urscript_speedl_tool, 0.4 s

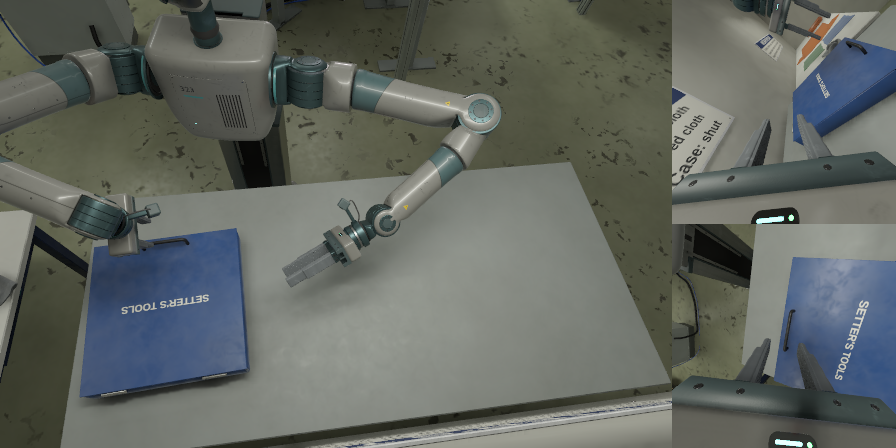R -437 938 442, -6 94 32, 17 33 -93, 50. L -74 931 334, -85 19 -49, -23 70 67, 49. Base. Camera 2045, 3 89 45, 100 -4 0

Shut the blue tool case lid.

speedl(in_tool([0.000, -0.003, -0.030, 0.00, 0.00, 0.00]), a=5) # right
rq_move(156) # right
speedl(in_tool([0.000, 0.000, 0.000, 0.00, 0.00, 0.00]), a=5) # left
rq_move(157) # left
set_base([0.000, 0.000, 0.000])
